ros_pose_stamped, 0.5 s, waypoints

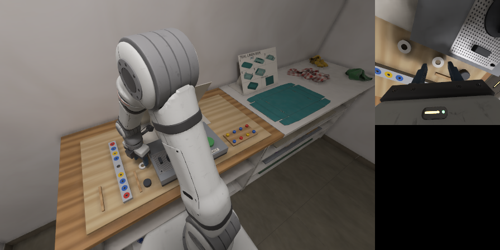R 446 109 59, 2 0 -100, -88 -48 -2, 52. Base. Camera -4 110 660, 64 -35 -69, -48 -88 0
pose: {position: {x: 0.4463, y: 0.1087, z: 0.0592}, orientation: {x: -0.860, y: 0.510, z: -0.006, w: 0.005}}
gripper: {position: 0.0521}
base: {forward: 0.0000, left: 0.0000, turn_left: 0.000}

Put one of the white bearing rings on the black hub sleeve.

pose: {position: {x: 0.4443, y: 0.1101, z: 0.0303}, orientation: {x: -0.855, y: 0.518, z: -0.001, w: 0.004}}
